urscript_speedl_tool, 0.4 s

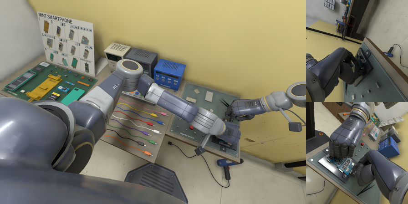R 360 513 247, 0 100 0, -98 0 22, 0, tips 21 44 81, 18 48 125, 6 44 75, -10 40 66, -23 38 59. L 316 545 189, 28 88 38, -88 8 47, 0, tips 17 -39 106, 19 -51 107, 6 -44 68, -10 -41 61, -21 -40 55. Base. Camera 567, 0 83 56, 100 0 0

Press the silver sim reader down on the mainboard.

speedl(in_tool([0.027, -0.011, 0.019, 0.00, 0.00, 0.00]), a=5) # right
rq_move(255) # right
set_thumb([0.000, 0.000, 0.000]) # right
set_index([0.000, 0.000, 0.000]) # right
set_middle([0.000, 0.000, 0.000]) # right
set_ring([0.000, 0.000, 0.000]) # right
set_little([0.000, 0.000, 0.000]) # right
speedl(in_tool([0.000, 0.000, 0.000, 0.00, 0.00, 0.00]), a=5) # left
rq_move(255) # left
set_thumb([0.000, 0.000, 0.000]) # left
set_index([0.000, 0.000, 0.000]) # left
set_middle([0.000, 0.000, 0.000]) # left
set_ring([0.000, 0.000, 0.000]) # left
set_little([0.000, 0.000, 0.000]) # left
set_base([0.000, 0.000, 0.000])
